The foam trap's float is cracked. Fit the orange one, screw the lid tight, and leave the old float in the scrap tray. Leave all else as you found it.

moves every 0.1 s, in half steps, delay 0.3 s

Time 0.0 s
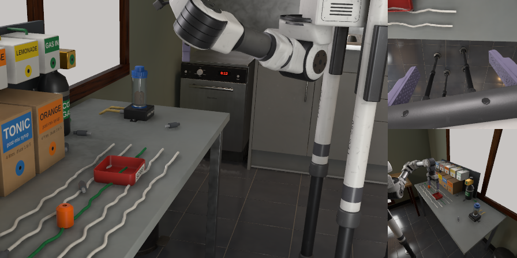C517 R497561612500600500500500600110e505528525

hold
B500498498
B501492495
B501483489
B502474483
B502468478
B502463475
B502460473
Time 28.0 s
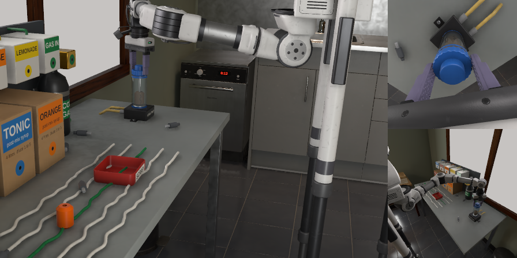C517 R454593711500600500421500561056e484539625

R499496504500382500500
R500496502500380500500
R500496502500380500500
R498496502500382502500
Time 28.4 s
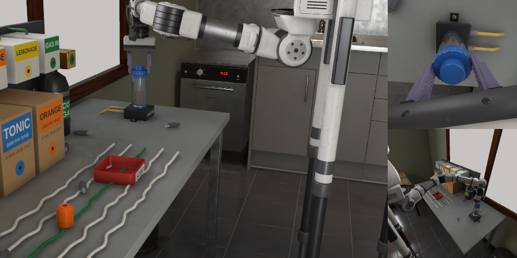C517 R454593711500600500401500485056e485536625

R498496502498382502500
R498496502498380502500
R498496502498380502500
R498496500498380502500
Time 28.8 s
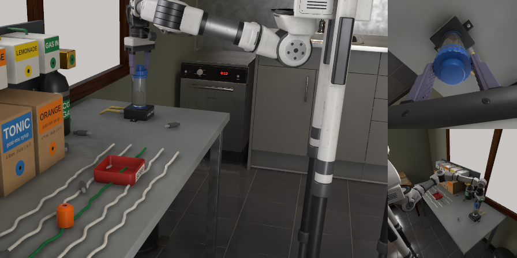C517 R454593711500600500443500418056e485533625

R498496500498382502500
R498496500498382502500e505484507
R498496500498380500500
R498494500498380500500
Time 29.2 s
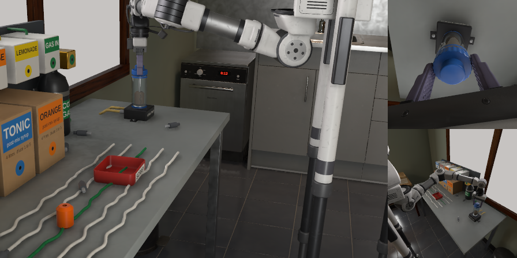C517 R455593711500600501522501402056e486529626

R498494498498380500500
R498494498498388500500
R498494498498426500500
hold
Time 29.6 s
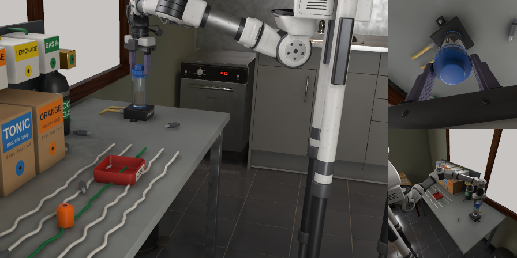C517 R454593711500600501580501440056e487526627

R498494498498494500500
hold
hold
R498494498500504500510
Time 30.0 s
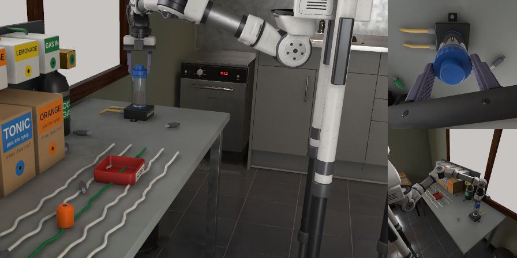C517 R454593711500600500600500499056e489523628

R498494498500512500500
R498496498500548500500
R498496498500586500500
R500498500500610498500
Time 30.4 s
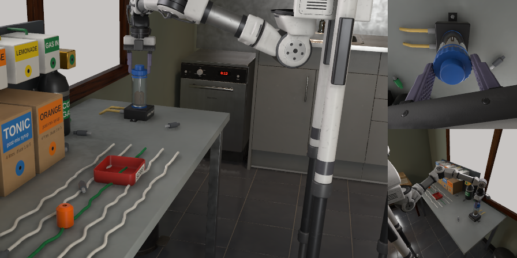C517 R454593711500600500600500499056e489523628

R502500502500614498500
R500502500500612500500
R500500500500612500500
R500500500500614500500
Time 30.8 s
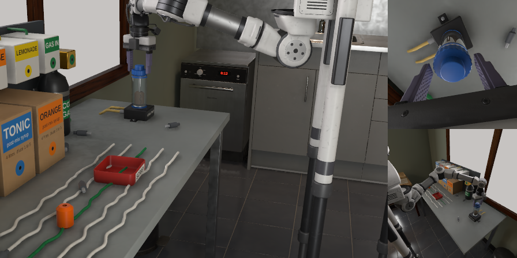C517 R454592711500600500583500445066e488525627

R500500500500614500500
R500502500500614500500
R500502500500612500500
R500500500500612500500
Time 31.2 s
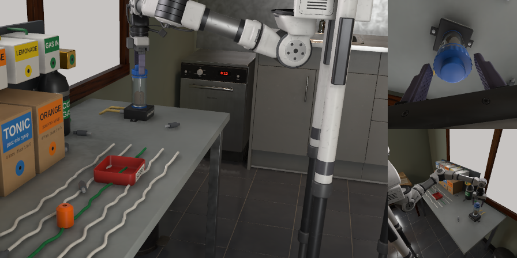C517 R454592711500600500520500402066e486529627

R500500500500614498500
R500500500500614498500
R500502500502614500500
R500500500502612500500
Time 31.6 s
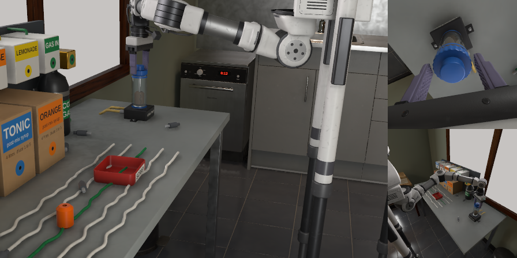C517 R454592711500600500446500416066e486533626

R500500500500612500500
R500500502500614500500
R502502502500614500500
R500502500500614500500
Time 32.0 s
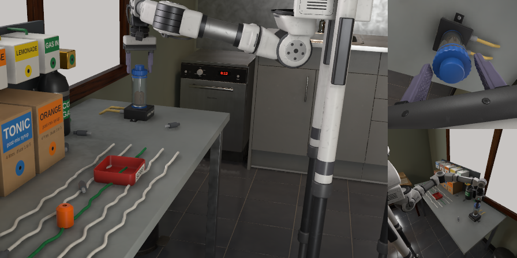C517 R454592711500600500403500478066e485536625

R500500500500614500500
R500500500500614498500
R500500500500612498500
R500502500500612500500
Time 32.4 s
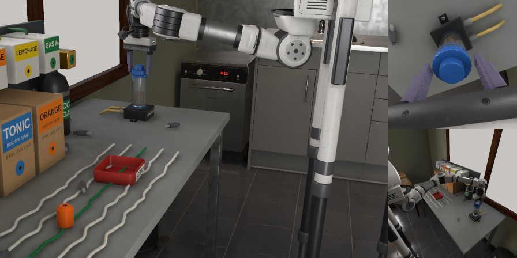C517 R454593711500600500415499553066e484538625

R500500500500606500481
R500500500500568500500
hold
hold
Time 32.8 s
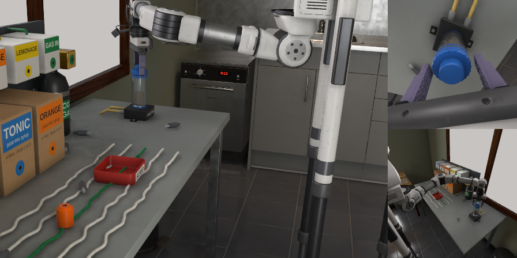C517 R454593711500600500476500597066e484541625

hold
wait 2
R500500502500456500500
R500500502500412500500
R500500502500386502500
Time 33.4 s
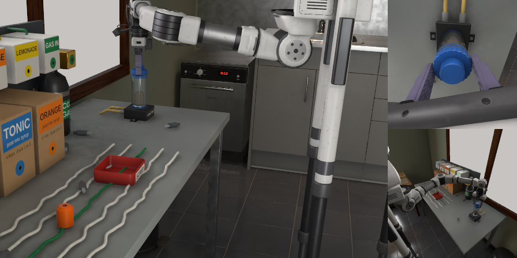C517 R454593711500600500497500600057e484541625

R500500502500386502500
R500498502500384500500
R500498502500384500500
R500498502500384500500
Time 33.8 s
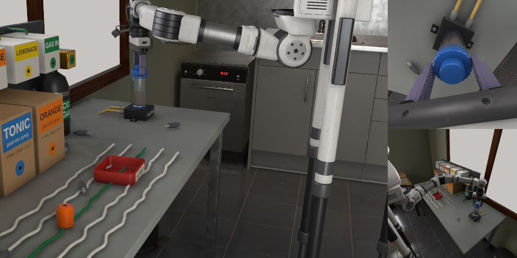C517 R454593711500600500452500588057e484540625

R500498502500384500500
R500498502500384500500e502490500
R500498502500384500500
R500498502500384500500
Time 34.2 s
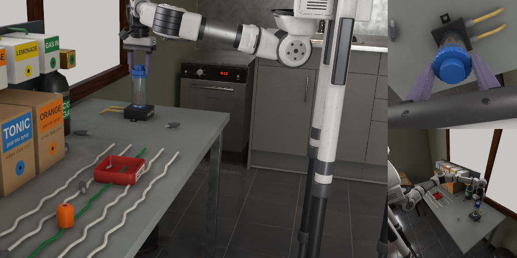C517 R454593711500600500404500529057e484538625

R500498502498384502500
R498498502498384502500
R498496502500384502500
R498496502500384502500
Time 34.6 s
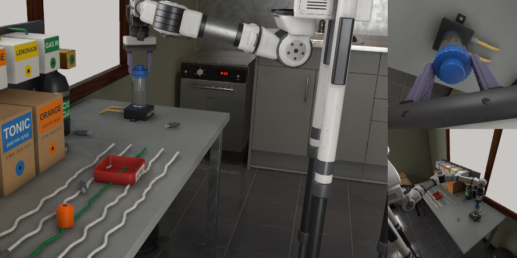C517 R454593711500600500411500454057e485535625

R498496502498384502500
R498496500498384502500
R498496500498384502500
R498496500498384502500
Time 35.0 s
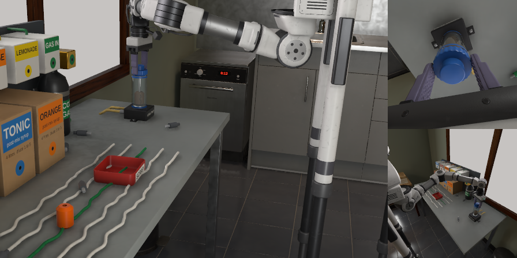C517 R454593711500600500469500405057e486532626

R498496500498384502500
R500498500500386500500
R500500500500386500500e504486503
R500498500500386500500
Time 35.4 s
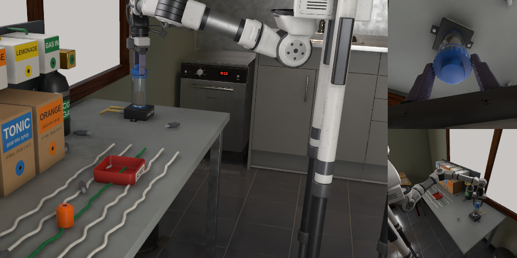C517 R454592711500600500546500411057e487528627

R500500500498394500500
R500500500498430500500
R500498500500470500500
hold
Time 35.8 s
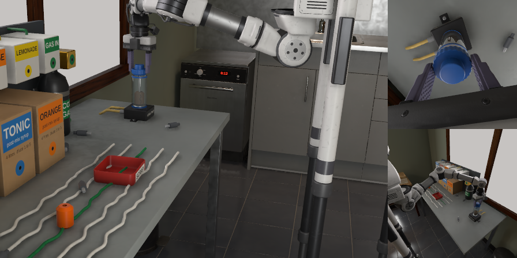C517 R454592711500600500595500469057e488525627

hold
hold
R500478500
R498456498
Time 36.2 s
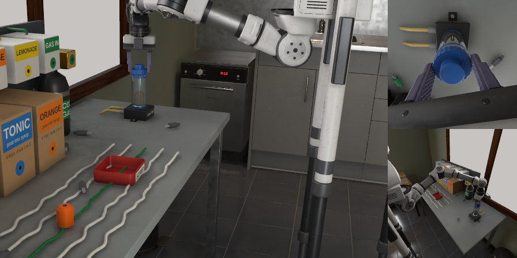C517 R454592711500600500600500500057e488523628

R497440494500504500500
R496442485500508500500
R491462464500520500500e504492468
R486484441500530500500e496518445
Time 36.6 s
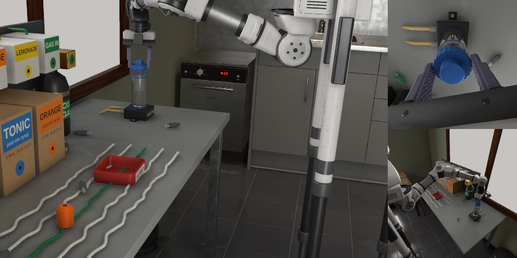C517 R454586711500600500600500500057e489521628

R482498429500538500500e493528434
R482502429500540500500
R485506437500540500500
R487514448500540500500
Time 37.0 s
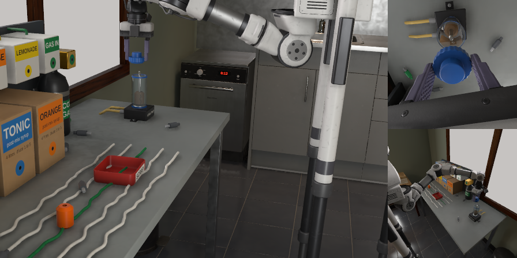C517 R452580702500600500599500485057e490520622

R489522462500540500500
R494530473500540500500
R497534481500540500500
R497536481500538500500
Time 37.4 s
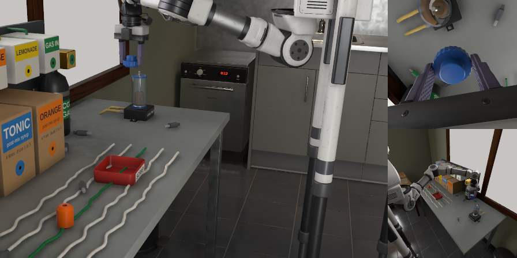C517 R449581692500600500592500461057e490523610

R496536483500538500500
R496536483500540500500
R496536483500540500500
R496536483500540500500
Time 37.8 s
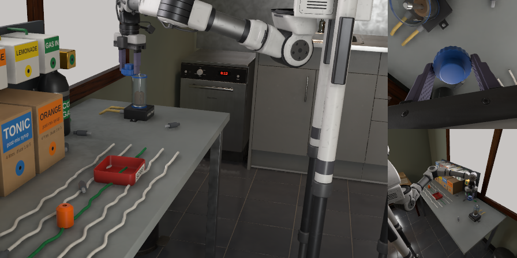C517 R448588687500600500578500437057e489527606

R496534483500540500500
R496534483500540500500
R496536483500538500500
R496536483500538500500
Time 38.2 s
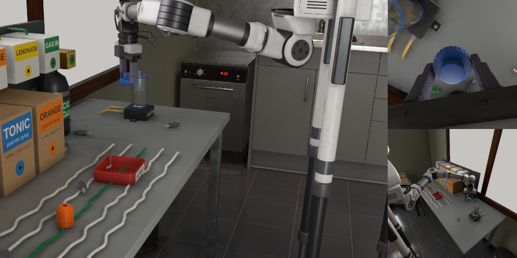C517 R447596683500600500555500416057e489532603

R496536483500540500500
R496536483500540500500
R496536483500540500500
R496536483500540500500
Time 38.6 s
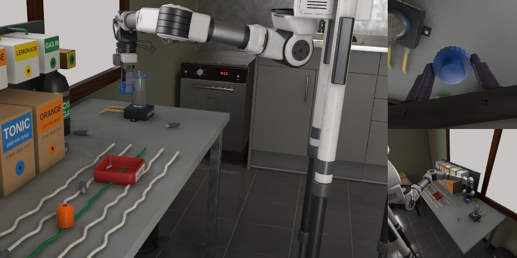C517 R446603680500600500530500405057e489536600

R496540483500538500500
R496550483500536500500
R498564488500528500500
R499574494500520500500
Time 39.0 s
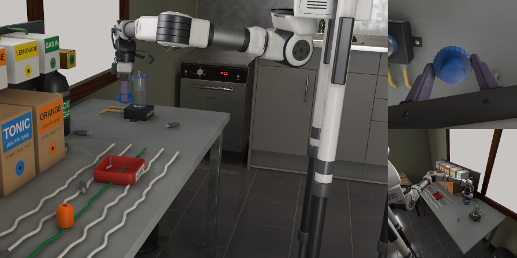C517 R445610676500600500503500400057e489541598

R500576498
R500566500
R500548500
R500530500
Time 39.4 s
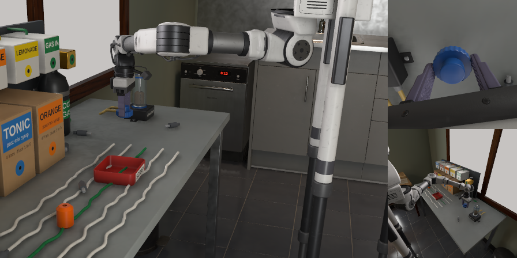C517 R445623674500600500485500401057e488547596

R500512500
hold
hold
hold
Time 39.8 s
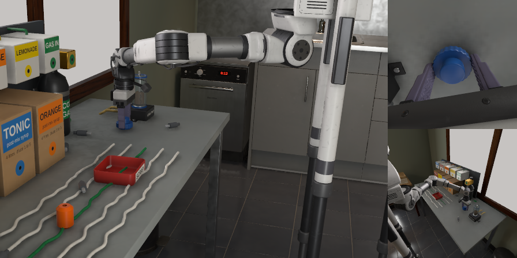C517 R445632674500600500485500401057e488553597

hold
R500500500500502500521
hold
hold
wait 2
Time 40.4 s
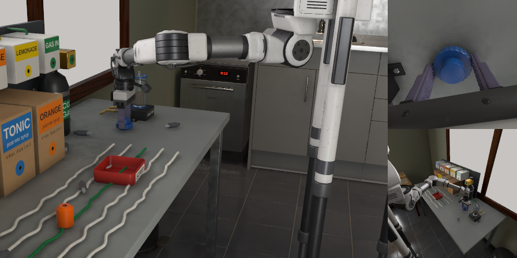C517 R445633674500600500484500401057e488553597

hold
R500496500
R500476500
R500450500
R501426506500510500500e503470496
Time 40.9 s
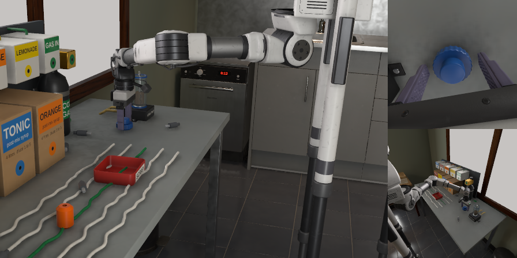C517 R445633674500600500484500401078e488553597

R502416512500522500500
R503428521500532500500
R505444523500536500500
R507456525500538498500
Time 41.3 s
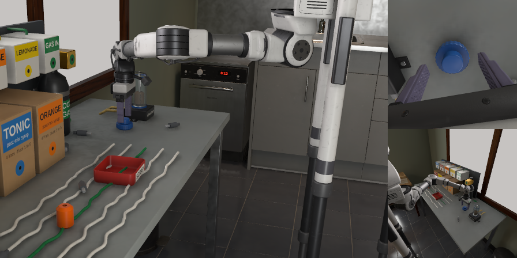C517 R445624674500600500482500402078e488549597

R505456525500540498500
R505456525500540500500
R507456525500540500500
R507456523500538500500
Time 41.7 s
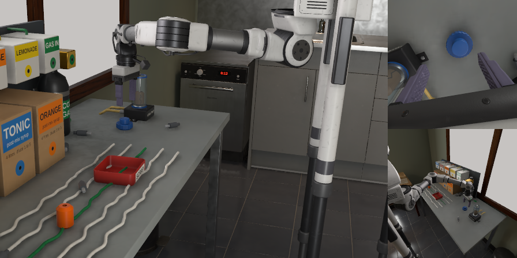C517 R446612679500600500459500409078e488544599

R505456523500538500500
R505456523500538500500
R505456525500540500500
R507456525500540500500
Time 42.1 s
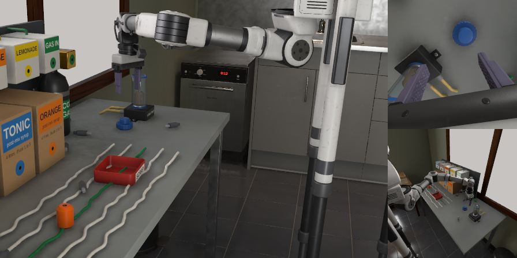C517 R447604683500600500439500421078e487540602

R507458525500540500500
R506460529500538500500
R508466531500538500500
R511474540500540500500
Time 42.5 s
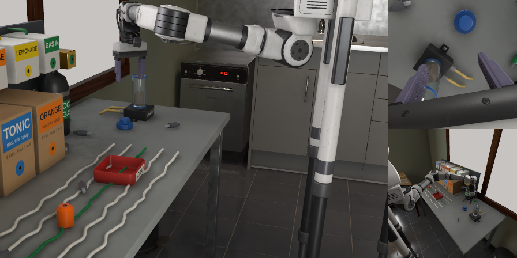C517 R448594688500600500418500443078e487537606

R510484542500540500500
R511492550500538500500
R513498552500538500500
R515502555500538500500
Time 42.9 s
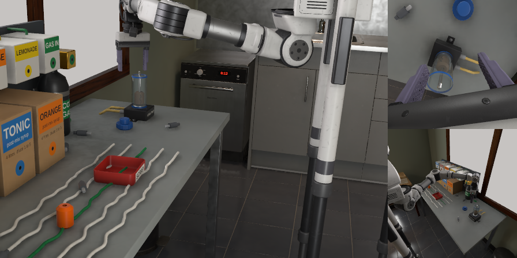C517 R450587695500600500405500468078e486534612

R515510553500538500500
R510534542500528500500
R507558525500518500500
R503568510
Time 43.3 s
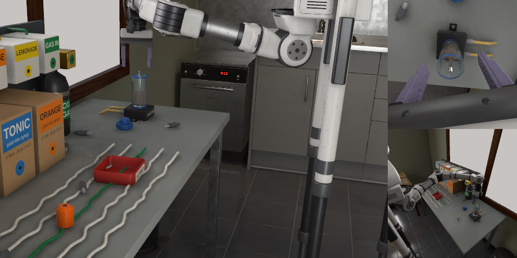C517 R453586705500600500400500494078e485535621

R501560504
R500536500
R500514500
hold
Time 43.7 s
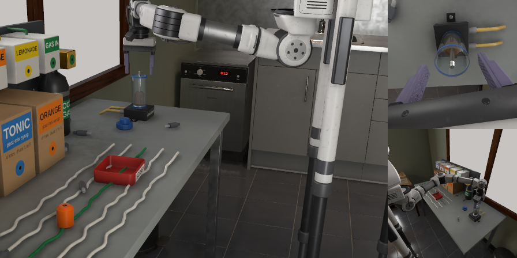C517 R454595711500600500400500509078e484540626

hold
R500512498
R500524498500502500470
R500522498
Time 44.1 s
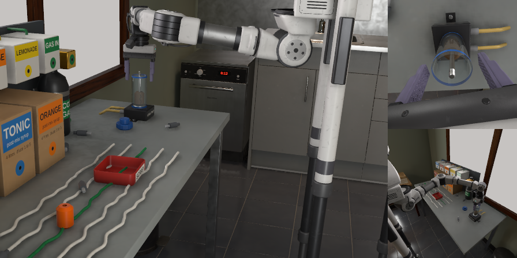C517 R454600711500600500400500509078e484542625

hold
hold
hold
hold
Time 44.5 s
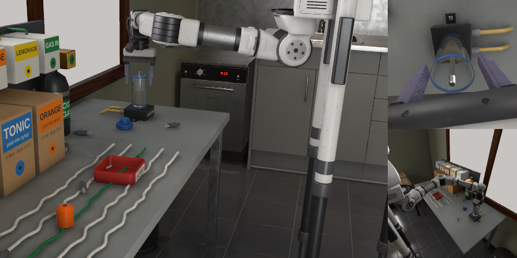C517 R454603711500600500400500510068e484544625

R500496500
R500484500
R500468500500498500504
R500446500
R500428500
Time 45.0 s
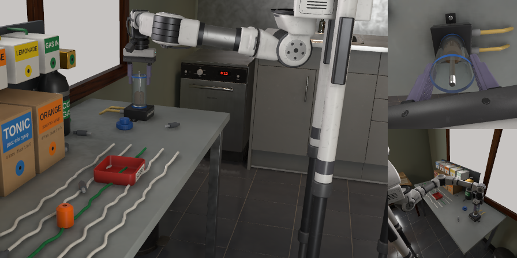C517 R454603711500600500400500510055e484543625

R498410502
R498402502
R498398502
R500402500
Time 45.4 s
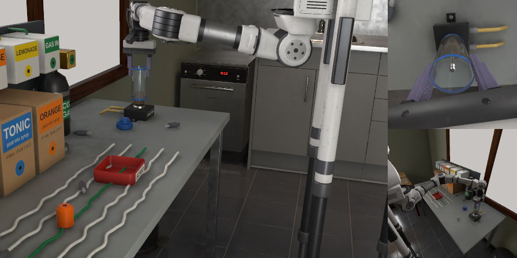C517 R454594711500600500400500509055e484539625

R500416500
R500438500
R500466500
hold
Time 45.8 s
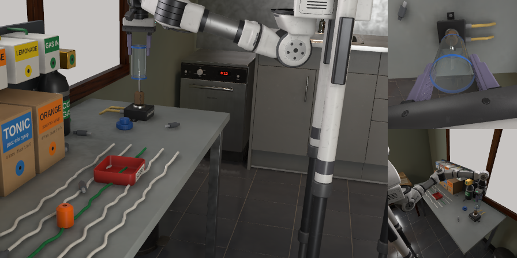C517 R454574711500600500400500509055e486529627

hold
hold
hold
R511500508500510500500
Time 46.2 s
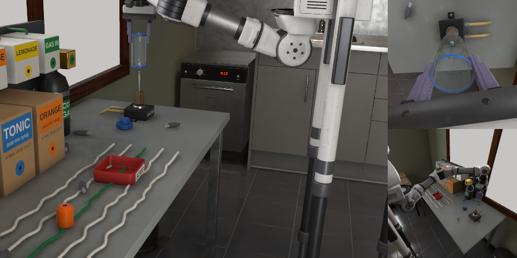C517 R454565711500600500400500509055e488525629

R524500516500520500500
R539500526500530500500
R546500531500536500500
R552500536500540498500
R552500536500542498500
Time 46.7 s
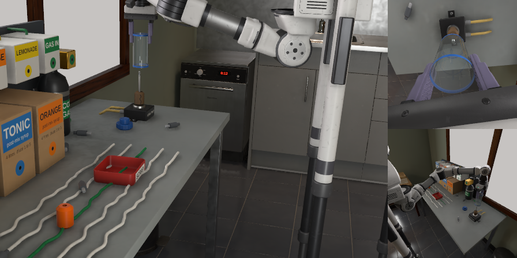C517 R456566712500600500401500515055e487525629

R550502533500542500500
R544506530500542500500
R537514525500540500500
R529522520500540498500
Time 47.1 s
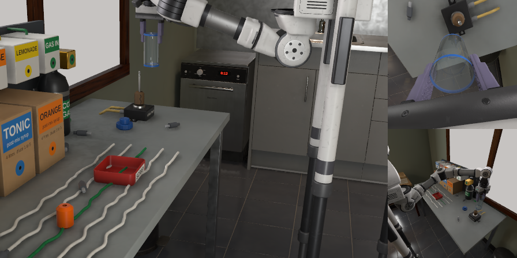C517 R466566719500600500409500540055e488526633

R524530516500540498500
R518534513502542500500
R515536510502542500500
R517536508500540500500
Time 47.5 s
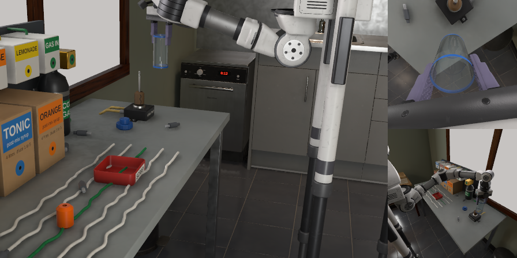C517 R474568724500600500424500565055e487528636

R517536510500540500500
R517536510500540500500
R517536510500542500500
R517536510500542500500
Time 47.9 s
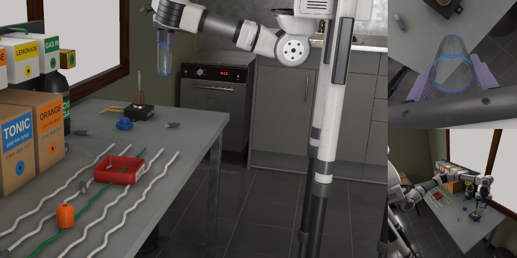C517 R477575726500600500445500584055e486532637

R517536510500542500500
R517540510500540500500
R517552510500536500500
R515568508500532500500
